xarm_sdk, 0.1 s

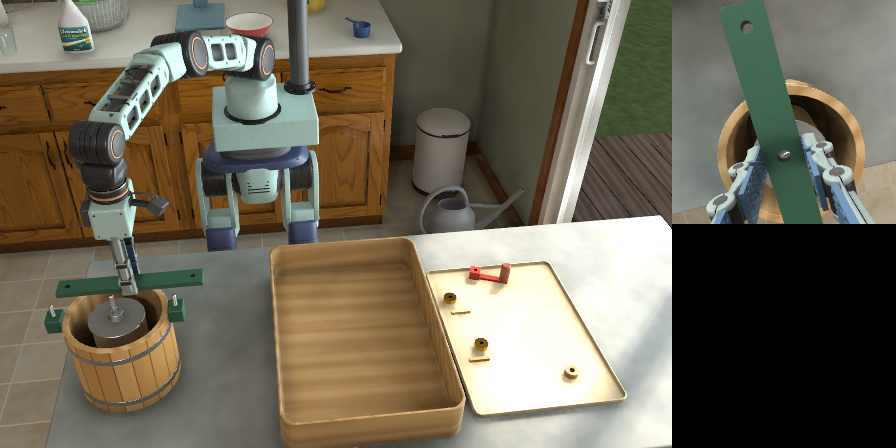R 668 -250 264, 0 0 -100, 100 0 0, 36. Base. Camera 1631 -10 1092, -78 11 -61, 14 99 0
arm.set_servo_cartesian([668.3, -249.9, 264.0, 179.8, 0.1, 89.9])
arm.set_gripper_position(219)
base.move(0.0, 0.0, 0.0)

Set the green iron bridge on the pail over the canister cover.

arm.set_servo_cartesian([667.5, -248.9, 266.8, 179.7, 0.2, 89.9])
arm.set_gripper_position(0)
base.move(0.0, -19.1, 0.0)
